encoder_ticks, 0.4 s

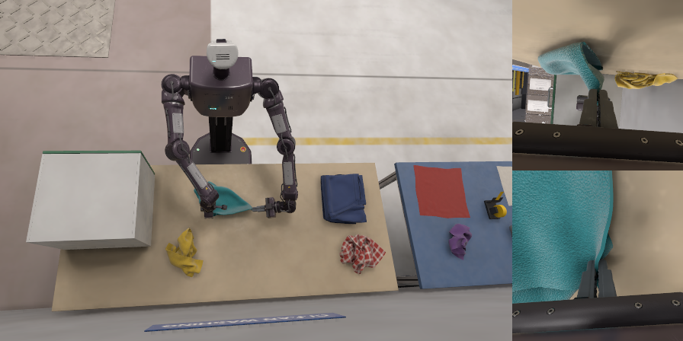R joints 76 0 -125 43 -55 14 52, 570 -76 858, 0 0 -100, 100 -1 0, 3. L joints 56 24 -108 22 -5 80 -135, 575 185 903, -1 -93 -37, 100 -1 0, 2. Torso joints 880. Base. Camera 952 -15 2686, -32 12 -94, 5 99 10
2912,2050,621,2532,1428,2213,2640,3,2684,2326,823,2293,1993,2954,514,2,880,0,0,2048

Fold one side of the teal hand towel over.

2987,2135,677,2705,1386,2162,2679,0,2772,2481,798,2574,1958,2838,509,0,880,0,0,2048
